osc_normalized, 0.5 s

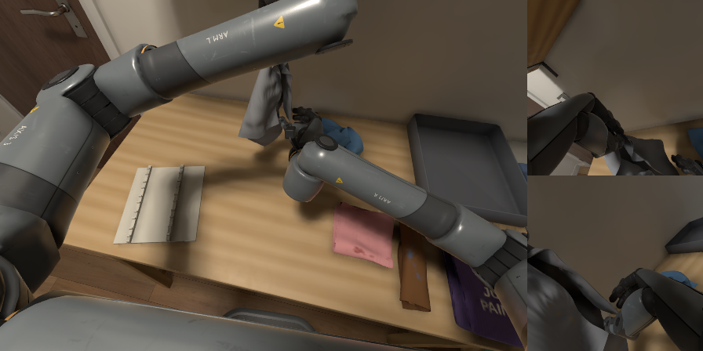R 609 8 152, 75 61 -27, 63 -77 1, 25, tips 17 26 123, 25 68 124, 6 68 124, -14 67 121. L 605 42 346, 22 9 -97, -90 -38 -23, 0, tips 16 -35 124, 24 -51 125, 6 -50 124, -13 -48 121. Base. Head 8 55. Camera 122 10 579, 57 8 -82, 14 -99 0

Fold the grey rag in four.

[0.000, 0.000, 0.000, 0.000, 0.000, 0.000, 0.77, 0.001, 0.034, 0.000, -0.004, -0.046, 0.000, 0.000, -0.053, 0.000, -0.001, -0.061, 0.005, 0.000, 0.000, 0.000, 0.000, 0.000, 0.000, 1.00, 0.000, 0.000, 0.000, 0.000, 0.000, 0.000, 0.000, 0.000, 0.000, 0.000, 0.000, 0.000, 0.000, 0.000, 0.000, 0.000, 0.000]
